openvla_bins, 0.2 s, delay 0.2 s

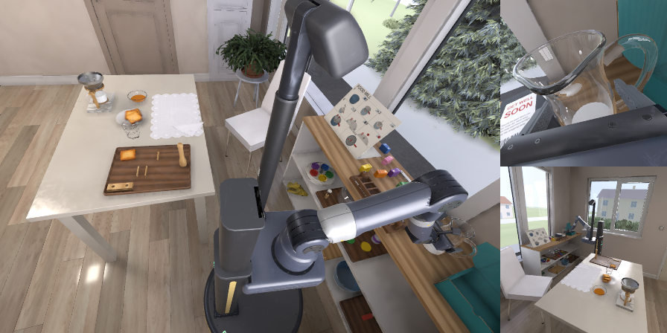R 841 298 934, 89 20 41, 13 75 -64, 104. Base. Camera 942, 11 -66 -74

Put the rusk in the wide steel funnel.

108 123 118 128 128 128 240 128 128 128
